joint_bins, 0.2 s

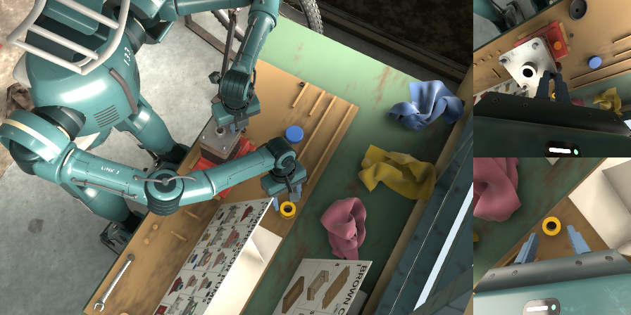R joints 85 -8 -102 49 -102 78 -88, 571 46 87, 22 -14 -97, -52 -86 0, 58. L joints 95 37 -85 116 97 -95 -139, 383 111 226, 0 0 -100, 62 79 0, 12. Torso joints 385. Base. Camera 750 -527 1696, -20 35 -91, 87 48 -1

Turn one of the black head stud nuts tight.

128 128 128 128 128 128 128 134 128 128 128 128 128 128 127 0 128 128 128 128
